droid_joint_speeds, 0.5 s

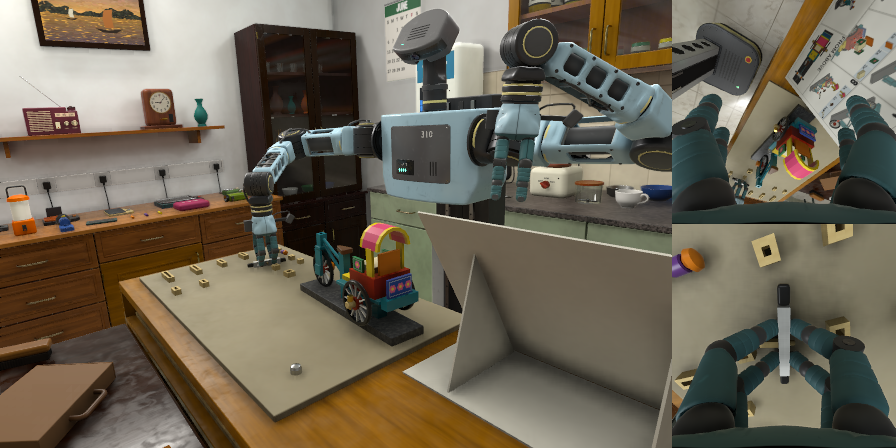R joints 93 73 -110 114 83 -74 -31, 413 -317 28, 0 0 -100, 29 96 0, 5, tips 19 -11 130, 19 11 131, -19 11 130, -19 -10 130. L joints 119 96 -83 127 -67 115 67, 303 362 282, 4 -8 -100, 87 49 -1, 112, tips 19 66 131, 19 -66 131, -19 -66 131, -19 66 131. Torso joints 683. Base. Camera 976 752 404, -59 -77 -23, -78 62 -6

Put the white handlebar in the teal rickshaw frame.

[0.06, 0.03, 0.05, 0.04, 0.05, -0.10, 0.00, 1.00, 0.000, 0.003, -0.001, 0.000, -0.004, -0.003, 0.000, -0.005, -0.003, 0.000, 0.003, -0.003, 0.00, 0.00, 0.00, 0.00, 0.00, 0.00, 0.00, 0.00, 0.000, 0.000, 0.000, 0.000, 0.000, 0.000, 0.000, 0.000, 0.000, 0.000, 0.000, 0.000, 0.000, 0.000, 0.000, 0.000]
